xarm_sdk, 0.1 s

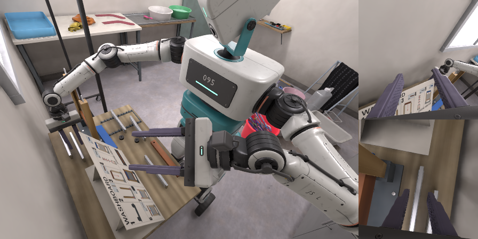R 546 -401 74, 1 26 -97, 100 -6 0, 38. L 479 67 499, 52 -77 -38, -56 -64 52, 62. Base. Camera 596 261 832, -55 -44 -71, -71 69 13
right.set_servo_cartesian([546.4, -400.8, 74.1, -179.7, -15.0, 86.6])
right.set_gripper_position(251)
left.set_servo_cartesian([479.5, 67.2, 498.8, 125.6, -49.8, 5.6])
left.set_gripper_position(411)
base.move(0.0, 0.0, 0.0)

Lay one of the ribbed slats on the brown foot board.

right.set_servo_cartesian([546.9, -401.6, 68.1, -180.0, -14.9, 85.6])
left.set_servo_cartesian([479.2, 67.2, 499.1, 125.6, -49.8, 5.6])
base.move(-0.1, 0.0, 0.0)
